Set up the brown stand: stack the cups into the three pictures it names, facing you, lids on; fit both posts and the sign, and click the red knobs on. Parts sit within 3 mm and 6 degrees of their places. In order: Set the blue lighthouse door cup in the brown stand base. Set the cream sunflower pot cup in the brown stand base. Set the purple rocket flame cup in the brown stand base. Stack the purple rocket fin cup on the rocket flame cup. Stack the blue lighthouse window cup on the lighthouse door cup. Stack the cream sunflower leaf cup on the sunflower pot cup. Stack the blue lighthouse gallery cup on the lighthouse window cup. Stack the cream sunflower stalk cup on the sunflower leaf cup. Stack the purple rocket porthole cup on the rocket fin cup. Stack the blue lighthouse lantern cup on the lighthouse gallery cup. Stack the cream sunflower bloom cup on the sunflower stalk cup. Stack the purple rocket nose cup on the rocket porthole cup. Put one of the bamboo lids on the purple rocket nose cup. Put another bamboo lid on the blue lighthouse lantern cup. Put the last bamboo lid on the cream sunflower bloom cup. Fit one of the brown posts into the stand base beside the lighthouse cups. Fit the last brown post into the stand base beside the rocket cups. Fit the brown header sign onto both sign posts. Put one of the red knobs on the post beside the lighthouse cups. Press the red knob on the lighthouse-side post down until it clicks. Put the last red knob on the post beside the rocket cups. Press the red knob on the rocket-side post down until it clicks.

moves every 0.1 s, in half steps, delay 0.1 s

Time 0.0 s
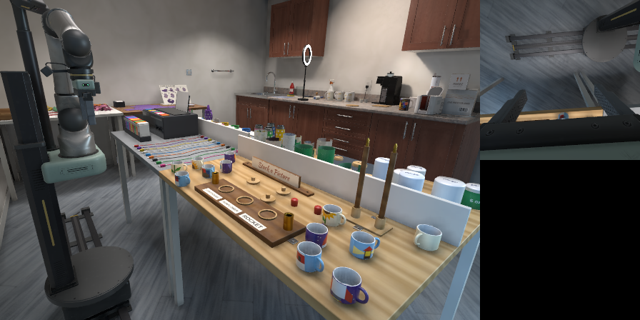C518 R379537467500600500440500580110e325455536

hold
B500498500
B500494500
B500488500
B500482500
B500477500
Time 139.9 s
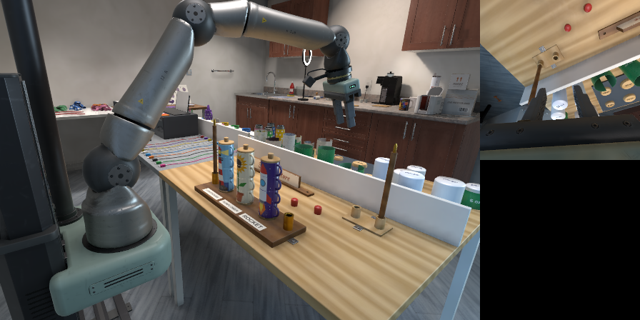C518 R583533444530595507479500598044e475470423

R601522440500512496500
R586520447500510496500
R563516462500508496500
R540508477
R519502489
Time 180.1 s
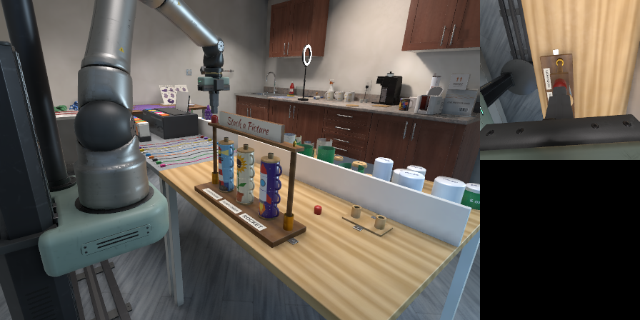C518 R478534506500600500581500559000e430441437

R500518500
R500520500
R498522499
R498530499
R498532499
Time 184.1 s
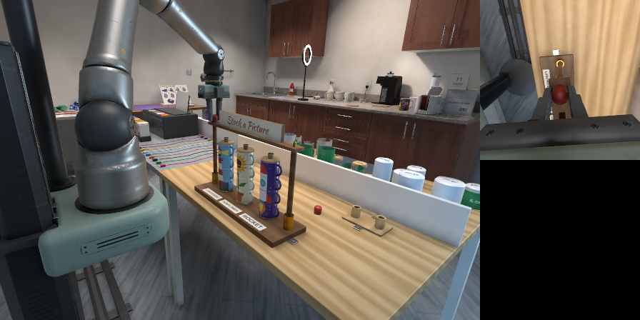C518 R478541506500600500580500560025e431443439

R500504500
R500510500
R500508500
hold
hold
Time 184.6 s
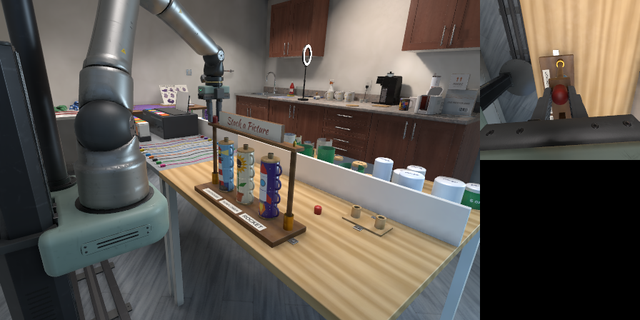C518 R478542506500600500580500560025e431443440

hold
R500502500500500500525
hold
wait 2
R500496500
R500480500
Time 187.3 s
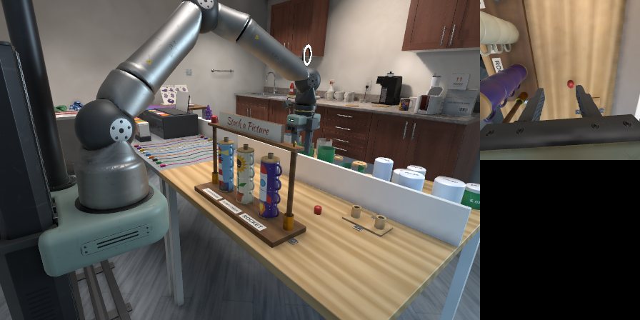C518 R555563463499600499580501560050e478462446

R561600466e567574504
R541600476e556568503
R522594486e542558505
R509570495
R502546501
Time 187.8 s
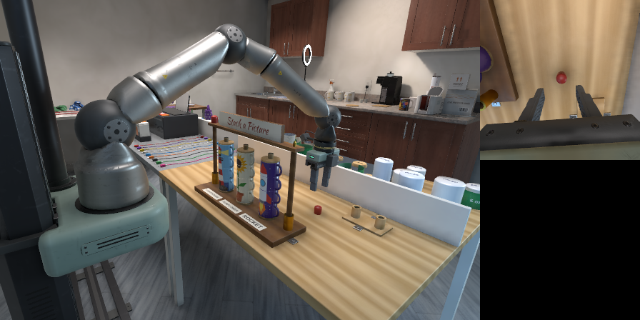C518 R569590455499600499580501560050e495481447

R500522500
R500506500
hold
hold
R500516500
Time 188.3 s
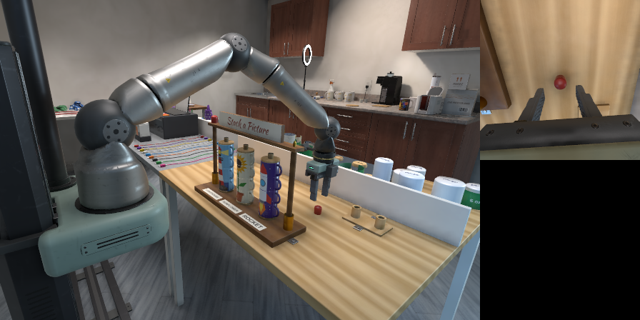C518 R569596455500600500580500560050e497484448

R501534498
R503546499
R502548501
R500542500
R500532500
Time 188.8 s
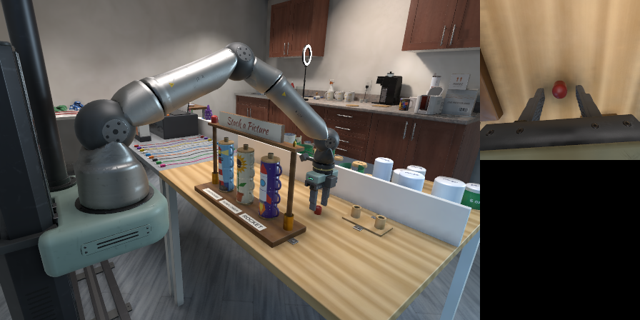C518 R570606455500600499580501560050e499490448

R500518500
hold
hold
hold
R500500500502500501460
R500500500502500501460
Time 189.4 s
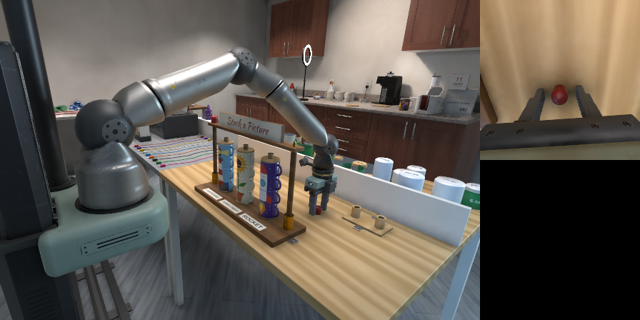C518 R570610455500600500580500560050e501493448

R500498500500500500460
hold
hold
R501500498500500500474
hold
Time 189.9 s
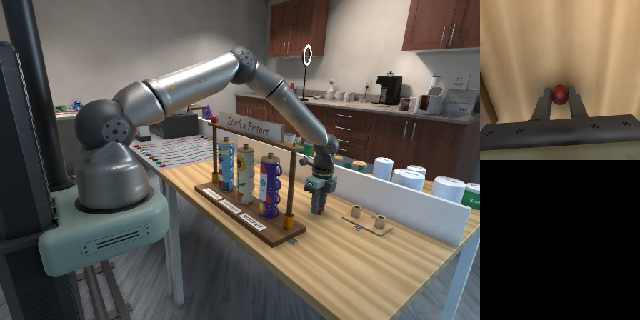C518 R570609455500600500580500560025e501493448

R500500500
R498490499
R498470499
R494442495501500498500
R485416486
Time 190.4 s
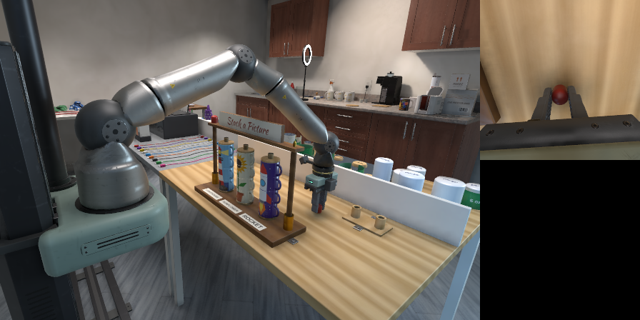C518 R570606454500600500580500560025e500490448

R476396477
R471388472
R470384470
R469382467e444424477
R468382466
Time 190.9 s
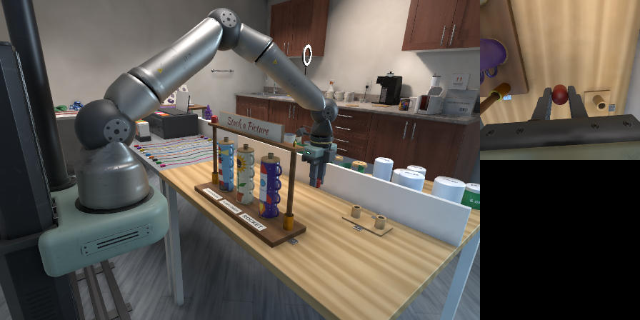C518 R563575447501600501580499560025e485464441

R464384464
R461386461
R458390459
R453396455
R447402445
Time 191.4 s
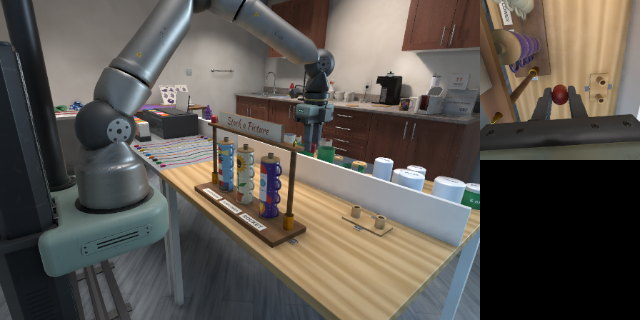C518 R553547438501600501580499560025e472449432

R441426440
R441460440
R457494456
R481522480
R495528496
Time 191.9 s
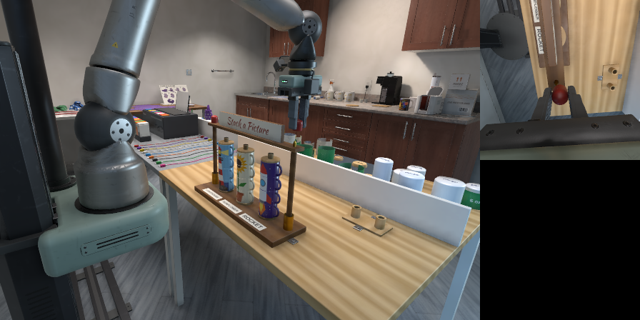C518 R539531423501600501580499560025e456437416

R500514500
hold
hold
hold
hold
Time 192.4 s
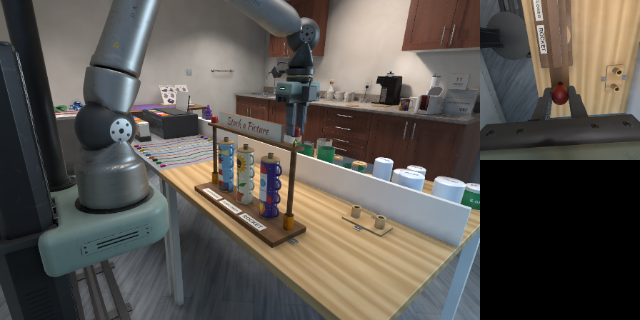C518 R538535423500600500580499560025e457437417

R502512501
R503524499
R501526498
R500520500
R500518500
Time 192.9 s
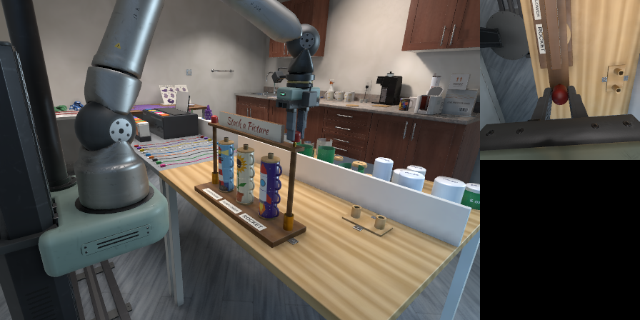C518 R539539423500600500580500560025e458438418

R500516500
R500508500
hold
hold
R500504500499502502513
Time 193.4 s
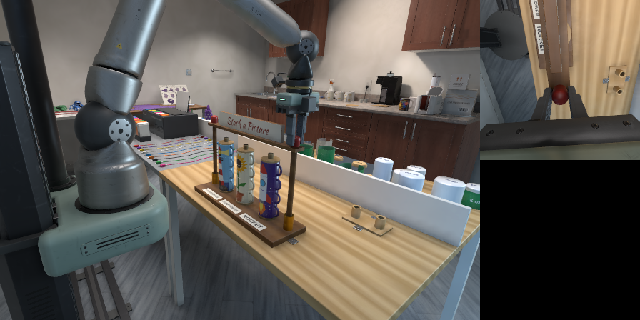C518 R539541423500600501580499560025e460439419

hold
R500502500500500500500
hold
R500490500
R500476500
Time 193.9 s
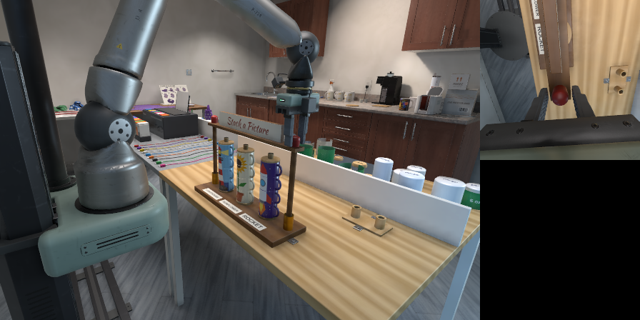C518 R539542423500600500581500559038e460439419

R500466500
R500464500
R499476502
R499490502
hold
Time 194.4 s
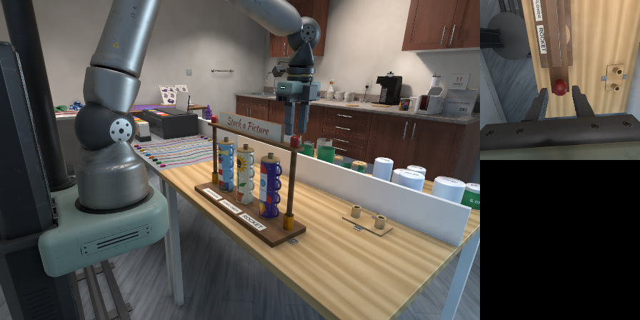C518 R538534423500600500581500559038e457437417

R500500500
hold
R500500500500500500462
hold
hold
hold
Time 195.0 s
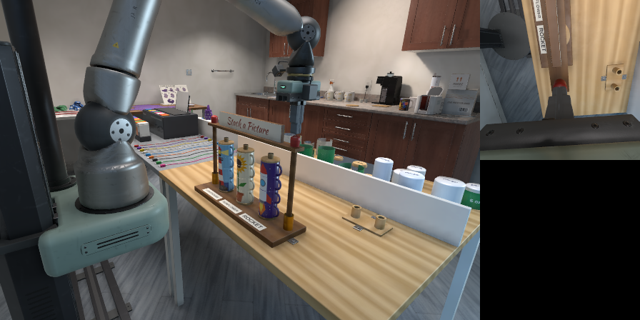C518 R538534423500600500581500559000e457437417

R500504500
R500512500
R500518500
R500518500
R498524499
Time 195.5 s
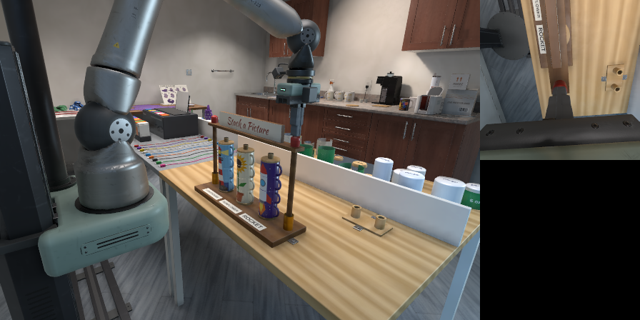C518 R539536423500600500581500559000e458437417

R498530499
R498532499
hold
R497532501
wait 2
R497522501
R497510501
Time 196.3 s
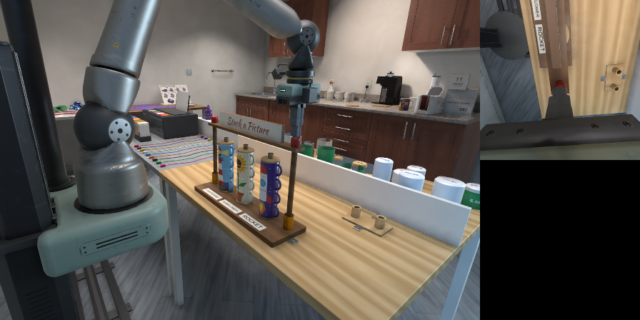C518 R539536423501600501580499559000e458437417

R498502499
R498494499
hold
R500496500
hold
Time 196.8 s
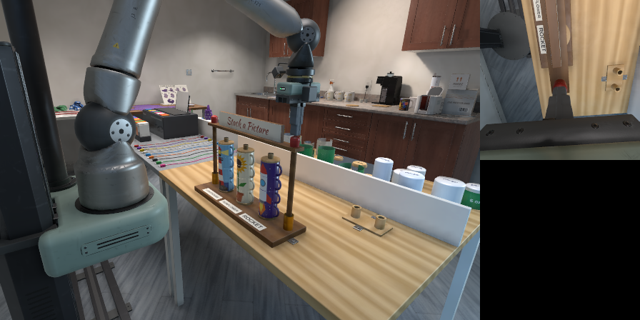C518 R538535423500600500581500559000e457437417

hold
R500500500500500500538
hold
hold
hold
R500502500
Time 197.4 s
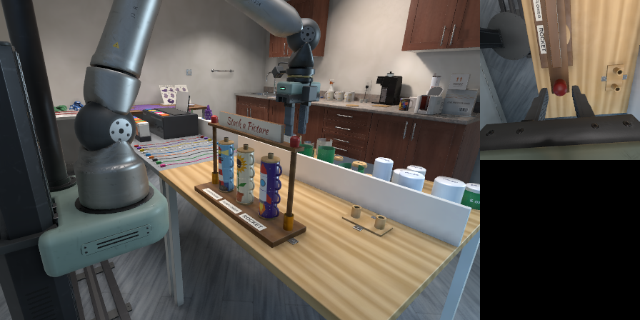C518 R538535423500600500581500559038e457437417

R500516500
R500528500e509508518
R500532500
R500526500
R501514498
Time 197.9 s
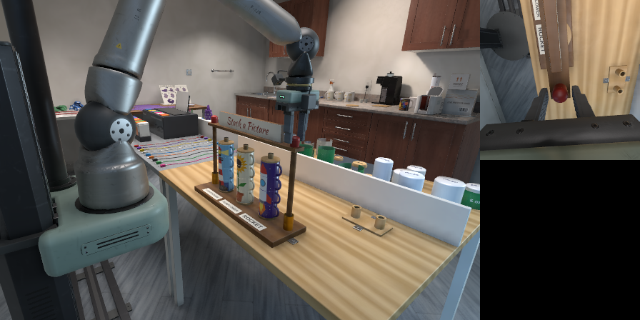C518 R538541423500600500581500559038e459438419

R500506500
hold
hold
R500500500500500500462
hold
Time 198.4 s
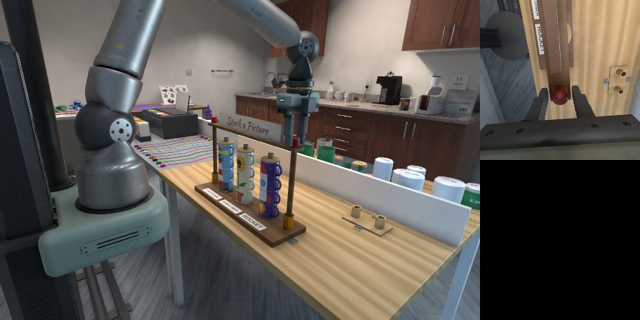C518 R538542423500600500581500559035e460439420

hold
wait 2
R500494500
R500490500
R500490500
hold
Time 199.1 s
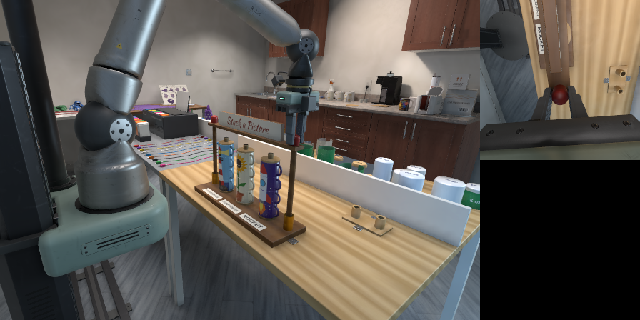C518 R538541423500600500581500559025e459439420

hold
hold
R500506500
R500510500
R500508500
hold
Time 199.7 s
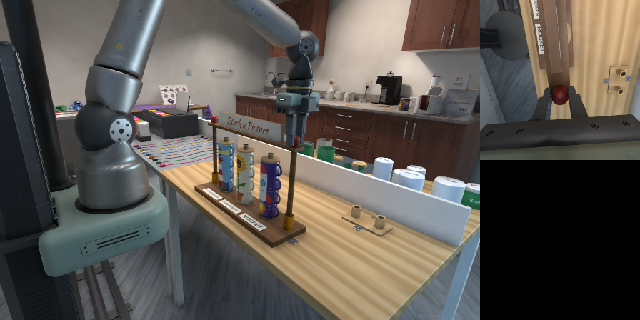C518 R539542423500600500581500559025e459439420

hold
R500500500500500500530
hold
hold
hold
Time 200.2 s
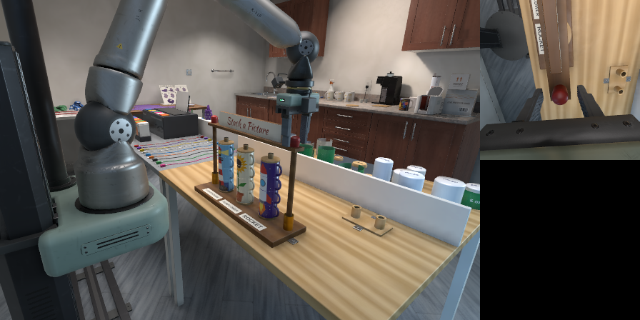C518 R539542423500600500581500559055e460439420

R500498500
R500480500
R495460497
R473446482
R449444464
R423466444
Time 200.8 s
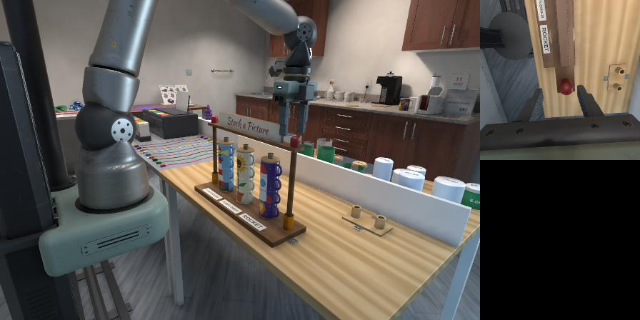C518 R535533420500600500581500559055e455436415

R407490432
R407502432
R416504439
R439504457
R462502473
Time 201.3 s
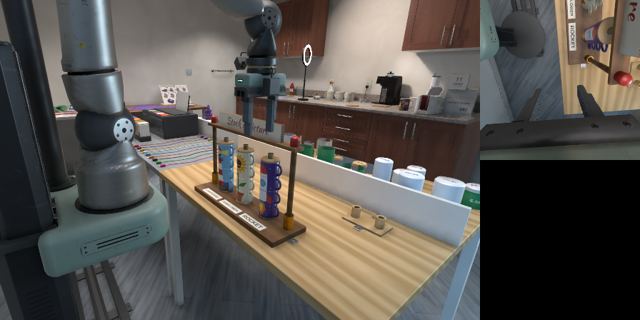C518 R512531403500600501580499559055e435431383

R482502487
hold
hold
hold
hold
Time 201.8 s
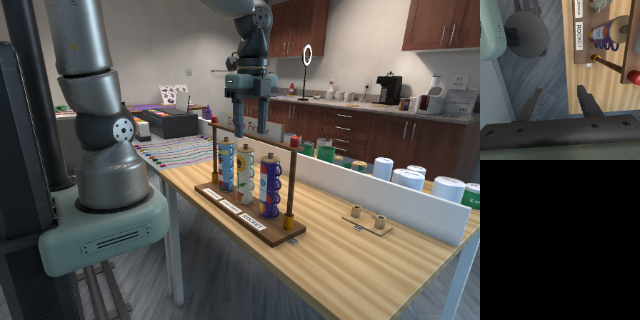C518 R508531401500600500581500559055e431431377

hold
hold
hold
hold
hold
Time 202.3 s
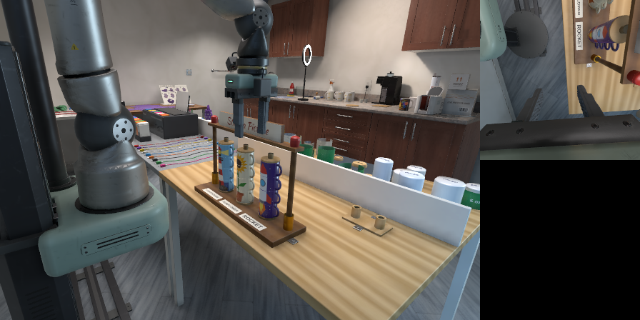C518 R508531401500600500581500559055e431431377

hold
hold
hold
hold
hold
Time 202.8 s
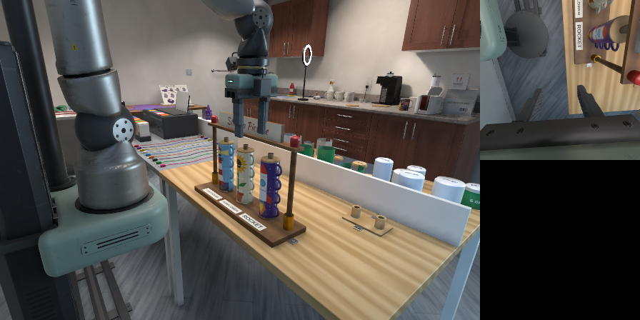C518 R508531401500600500581500559055e431431377

done
